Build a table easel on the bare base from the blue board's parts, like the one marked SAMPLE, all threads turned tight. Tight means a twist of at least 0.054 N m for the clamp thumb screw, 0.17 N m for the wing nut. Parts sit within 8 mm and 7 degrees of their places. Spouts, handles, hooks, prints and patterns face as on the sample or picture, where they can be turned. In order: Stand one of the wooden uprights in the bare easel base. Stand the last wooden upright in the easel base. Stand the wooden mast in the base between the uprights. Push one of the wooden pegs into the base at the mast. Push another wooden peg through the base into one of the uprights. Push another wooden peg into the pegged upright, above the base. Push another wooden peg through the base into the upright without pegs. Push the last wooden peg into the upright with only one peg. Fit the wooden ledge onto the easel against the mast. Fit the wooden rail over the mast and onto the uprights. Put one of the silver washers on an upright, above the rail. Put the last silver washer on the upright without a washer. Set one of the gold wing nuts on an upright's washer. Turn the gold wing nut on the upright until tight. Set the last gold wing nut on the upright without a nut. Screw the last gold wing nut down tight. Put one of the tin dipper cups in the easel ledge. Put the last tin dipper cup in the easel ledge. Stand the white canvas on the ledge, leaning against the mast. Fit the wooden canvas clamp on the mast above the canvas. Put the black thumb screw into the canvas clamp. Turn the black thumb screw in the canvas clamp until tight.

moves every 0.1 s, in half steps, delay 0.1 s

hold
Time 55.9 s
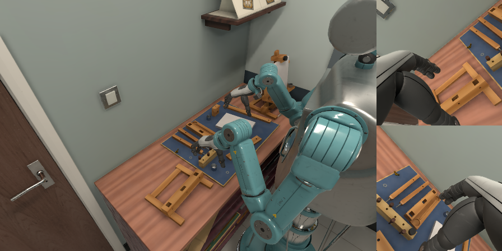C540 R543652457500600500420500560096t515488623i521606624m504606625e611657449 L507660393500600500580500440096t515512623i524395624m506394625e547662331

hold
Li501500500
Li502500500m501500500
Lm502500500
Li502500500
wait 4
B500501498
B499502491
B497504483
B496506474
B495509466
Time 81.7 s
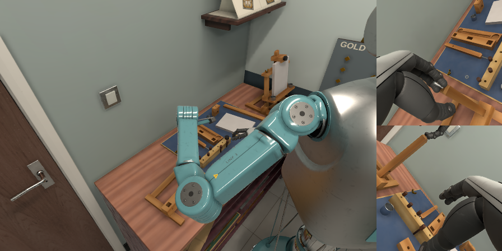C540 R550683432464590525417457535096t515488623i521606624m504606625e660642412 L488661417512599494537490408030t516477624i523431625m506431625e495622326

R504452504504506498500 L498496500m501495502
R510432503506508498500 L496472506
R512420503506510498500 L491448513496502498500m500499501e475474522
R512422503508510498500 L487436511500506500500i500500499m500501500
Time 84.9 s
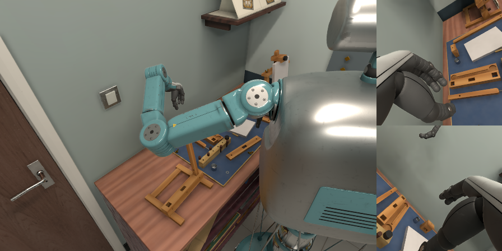C540 R555660452479588542432456559096t515488623i521606624m504606625e655637410 L476645462508600495467498406032t516477624i524430626m506430625e467616375

hold
hold
R500502500 L500502500
R500510500e500510500 L500510500e506524506
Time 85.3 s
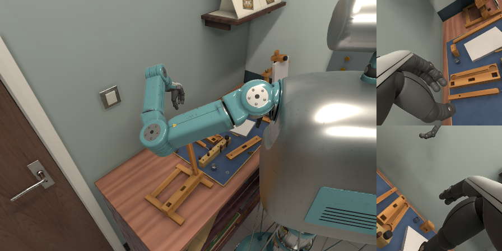C540 R555660452479588542432456559096t515488623i521606624m504606625e655637410 L476645462508600495467498406032t516477624i524430626m506430625e467616375

R500524500e500524502 L500524500e511546509
R500538500e500540504 L500536502e511560511
R500546502e500548504 L500546502e513566511
R500554502e500552500 L500556500e515570509
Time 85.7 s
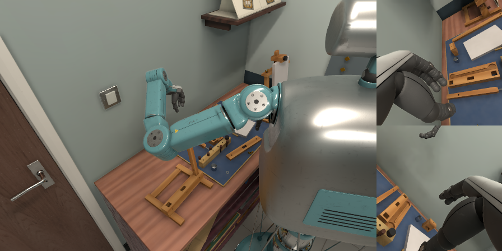C540 R555665452479588542432456559096t515488623i521606624m504606625e655641411 L476649462508600495467498406032t516477624i524430626m506430625e469624376

R500550500e500550500 L500550500e512562507
R500544500e500548502 L500544500e508554508
R500542500e500546504 L500540500e506550508
R500538500e500544506 L500540500e506550508
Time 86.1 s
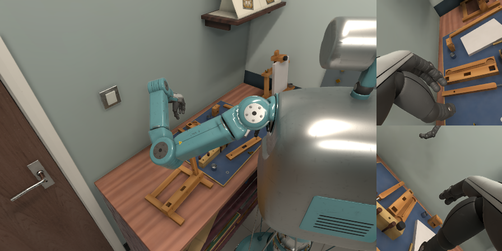C540 R555675452479588542432456559096t515488623i521606624m504606625e655652411 L476660463508600495467498406032t516477624i524430626m506430625e471637378

R500538500e500544506 L500540500e506550508
R500540500e500546506 L500540500e506550508
R500542500e500546506 L500540500e506550508
R500542500e500546506 L500542500e506550508
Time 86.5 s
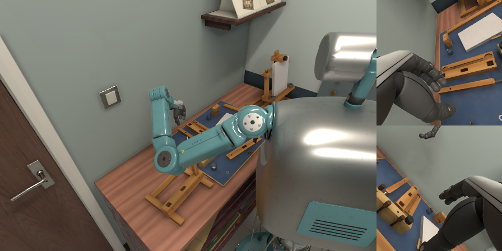C540 R555684452479588542432456559096t515488623i521606624m504606625e655662412 L476669463508600495467498406032t516477624i524430626m506430625e473648379

R500542500e500548506 L500542500e506550508
R500540500e498548506 L500542500e506552508
R500540500e498548506 L500540500e509552510
R500536500e498546508 L500536500e509550510
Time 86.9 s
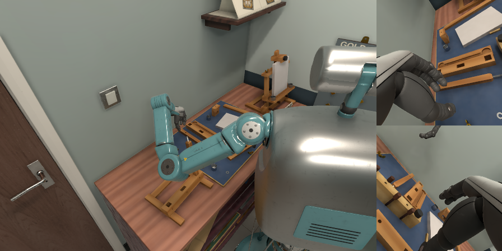C540 R555693452479588542432456559096t515488623i521606624m504606625e655672413 L476678463508600495467498406032t516477624i524430626m506430625e474659380

R500526500e499538510 L500526500e505544512
Re498522508 Le505526510
hold
L500500498
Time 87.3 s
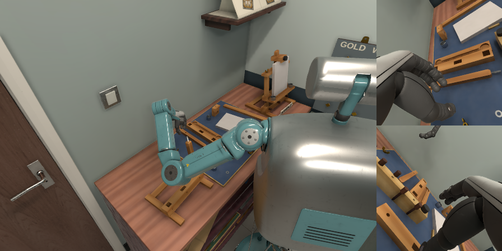C540 R555698452479588542432456559096t515488623i521606624m504606625e655680415 L476683463508600495467498406032t516477624i524430626m506430625e476668382

hold
hold
R516496503496504500500 L502518508500506502500i500502500m500501500
R534488506490506499500 L507536518498514504500t500498500
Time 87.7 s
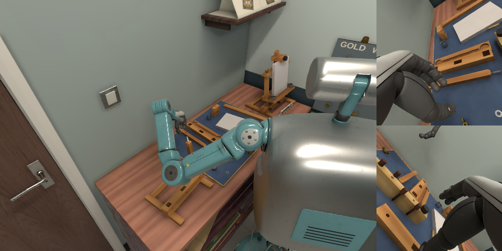C540 R555698452479588542432456559096t515488623i521606624m504606625e654679415 L476683462508600495467498406032t516477624i524430626m506430625e476668382

R561480512484512499500 L514558535498522506500t500490498i499506499m500505499
R581482519480516499500 L521572551500530506500t500499500i500501500m500501500
R573514520486518505500e557506489 L530572560504534506500t500492499i500504499m500504499
R553548517495516510500 L534564566508536504500t499504501i501497500m500499500
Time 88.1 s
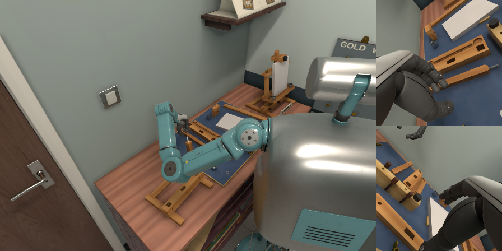C540 R567695454482592534437463568096t515488623i521606624m504606625e662679416 L479694469504600493453496412023t516471623i523434625m506433625e475668387

R529560512501512514500 L536558568508534502500m500499501
R514552507503506512500 L534550564508532502500
R504532504502504506500 L525536549506524502500
L516524531506514502500
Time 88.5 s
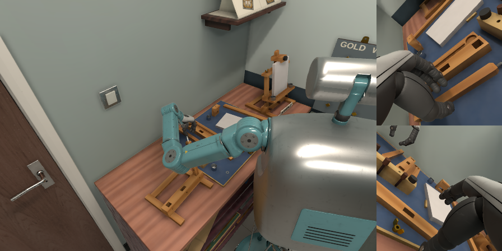C540 R575705457477591534447459574096t515488623i521606624m504606625e670684408 L486707483500600497433498426028t515474624i524431625m506432625e476667399

L509512513504506500500
L504504504
hold
hold
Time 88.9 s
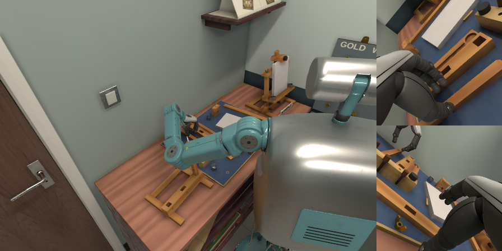C540 R575706457477591535448458574096t515488623i521606624m504606625e670685407 L488710487500600500428500431029t515475624i524431625m506432626e477667403

L498512500
L500524500
L500532500
L500532500
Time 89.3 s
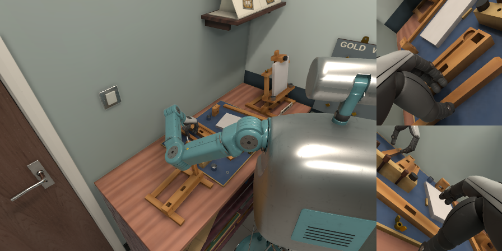C540 R575706457477591535448458574096t515488623i521606624m504606625e670685407 L488713487500600500428500431029t515475624i524431625m506432626e477668403

L500528498
L500522500
L500516500
L500510500
